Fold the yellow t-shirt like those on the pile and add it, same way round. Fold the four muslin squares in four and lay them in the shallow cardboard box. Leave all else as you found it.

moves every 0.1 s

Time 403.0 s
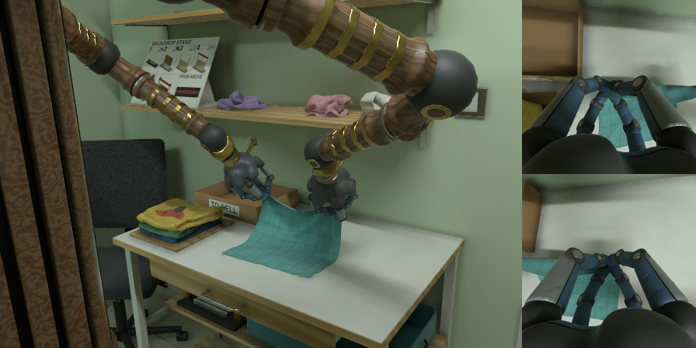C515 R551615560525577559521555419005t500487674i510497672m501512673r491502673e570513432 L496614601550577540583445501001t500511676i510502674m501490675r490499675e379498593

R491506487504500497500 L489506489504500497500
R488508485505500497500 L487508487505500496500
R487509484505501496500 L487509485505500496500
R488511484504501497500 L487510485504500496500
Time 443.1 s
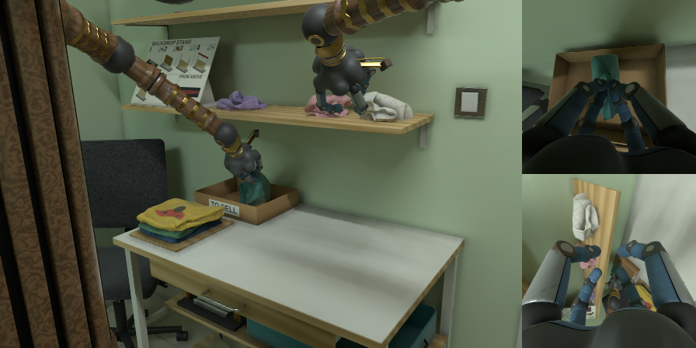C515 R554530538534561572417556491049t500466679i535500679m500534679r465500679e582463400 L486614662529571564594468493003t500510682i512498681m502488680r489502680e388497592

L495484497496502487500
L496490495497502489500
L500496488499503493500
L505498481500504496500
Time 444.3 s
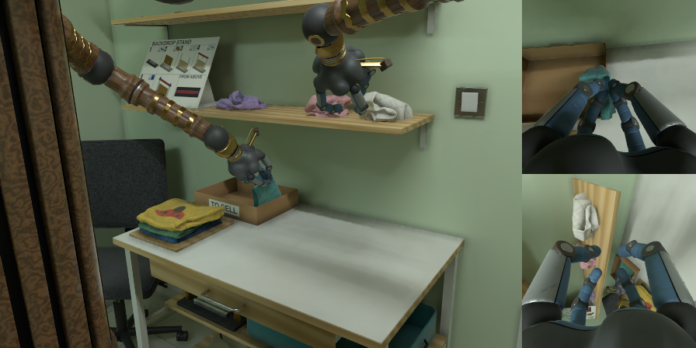C515 R554530538534561571417556491049t500466679i535500679m500534679r465500679e582463400 L499609628553565554583447482003t500510682i512497682m502487680r489502681e374505590

L505496469499511500500t500481489i475503485m498522487r523498486
L504493468499513501500t500482490i477503486m498520488r521498487
L502491468499514502500t500480488i473503483m498524485r524498484
L501489468499514502500t500481489i475503485m498522487r523498486
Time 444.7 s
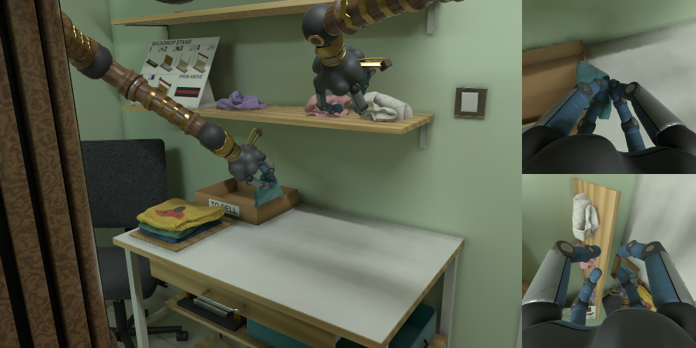C515 R554530538534561571417556491049t500466679i535500679m500534679r465500679e582463400 L502607614561566543579448468003t500510682i512497682m502487680r489502681e374500592

L500489469498514502500t500479487i471503482m498525484r526498483
L499488471498514501500t500476485i468503478m498529481r530498480
L497488474498514502500t500474483i465503475m498532478r533498477
L496488478498514502500t500472481i462503472m498535475r536498474
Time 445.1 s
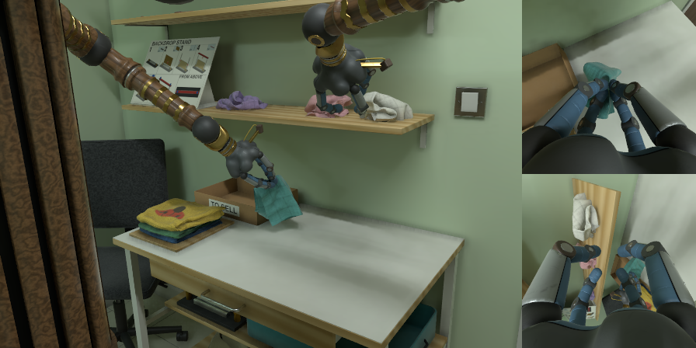C515 R554530538534561571417556492049t500466679i535500679m500534679r465500679e582463400 L502602600567569528572449453003t500510681i512497682m502487680r489502681e373490595

L496488482499515502500t500470480i459503469m498538472r538498471
L495489484500515503500
L495489485500514503500
L495490486500514503500
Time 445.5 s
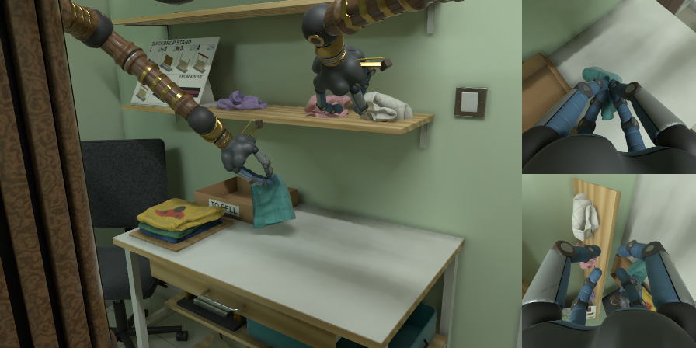C515 R554530538534561571417556492049t500466679i535500679m500534679r465500679e582463400 L501597592569572513562452438002t500509681i512497682m502487680r489502680e376477597

L495490486500514503500
L495489486500514503500
L495489487500514503500t500472482i462503472m498535475r535499474
L494489488500514503500t500470480i459503469m498537472r538499471
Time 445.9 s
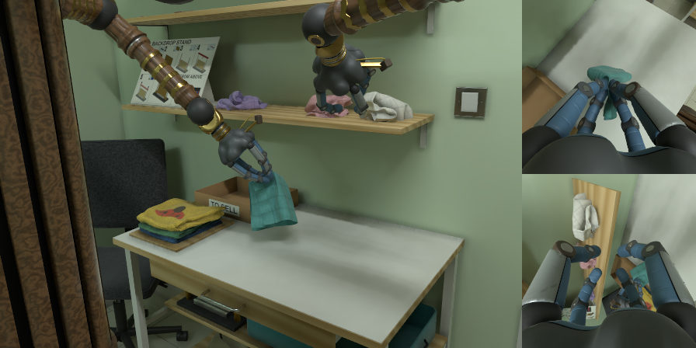C515 R554530538534561571417556492049t500466679i535500679m500534679r465500679e582463400 L499593586567575499550455426002t500509681i512497682m502487680r489501680e381465598

L495489488500514503500
L495489489500513503500
L496489490500513503500
L495489491501514503500t500473482i462503472m498535475r535499474
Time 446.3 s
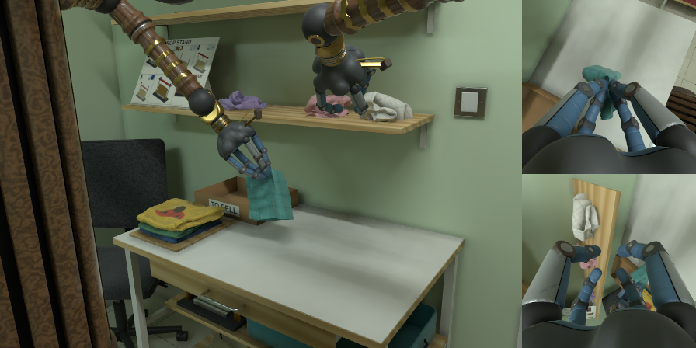C515 R554530538534561571417556492049t500466679i535500679m500534679r465500679e582463400 L497589580562577486535457417002t500509681i512497682m502487680r489501680e387454597

L496489491501514503500t500471481i461503471m498536474r537499473
L496489491500514503500t500474483i463503474m498533477r534499476
L496489492500514503500t500475484i465503476m497532479r532499478
L496489494500514503500t500474483i463503474m497533477r534499476
